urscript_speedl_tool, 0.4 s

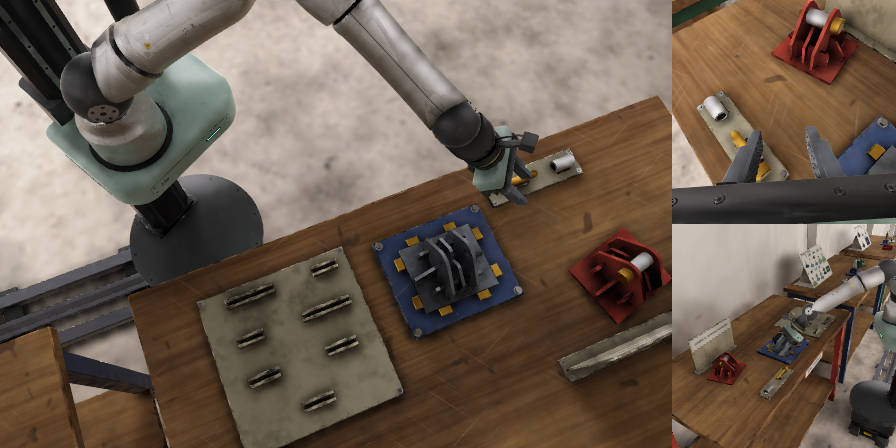R 345 935 413, 68 71 -18, -25 -1 -97, 44. Camera 1045, 0 94 34, 100 0 0

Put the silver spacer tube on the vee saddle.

speedl(in_tool([0.050, -0.141, 0.098, 0.51, 0.01, -0.49]), a=5)
rq_move(153)
